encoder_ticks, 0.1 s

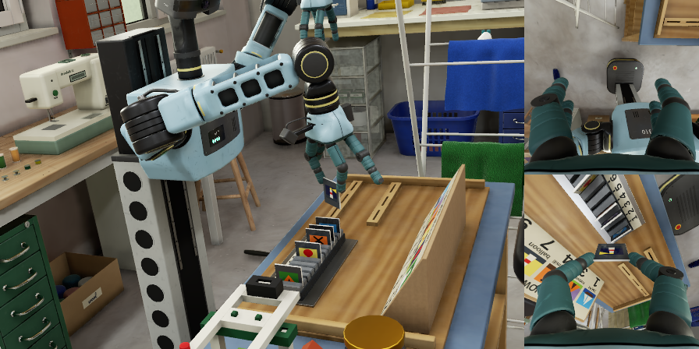R joints 121 54 -103 78 -71 98 61, 532 -323 146, 9 11 -99, -81 59 -1, 42, tips 19 -29 132, 19 29 131, -19 92 115, -19 -92 115. L joints 160 37 -114 93 -35 109 -36, 341 162 310, 0 0 -100, 0 -100 0, 112, tips 19 66 131, 19 -66 131, -19 -66 131, -19 66 131. Torso joints 524. Base. Camera 891 -1329 560, -43 84 -35, 90 41 -12
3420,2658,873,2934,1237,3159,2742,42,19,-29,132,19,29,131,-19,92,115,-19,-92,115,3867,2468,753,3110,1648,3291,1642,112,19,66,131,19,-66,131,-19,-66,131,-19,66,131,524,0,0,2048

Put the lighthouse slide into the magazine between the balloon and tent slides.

3414,2730,869,2867,1218,3216,2355,27,19,-23,131,19,17,129,-19,91,116,-19,-91,116,3867,2467,753,3108,1648,3293,1641,112,19,66,131,19,-66,131,-19,-66,131,-19,66,131,523,0,0,2048
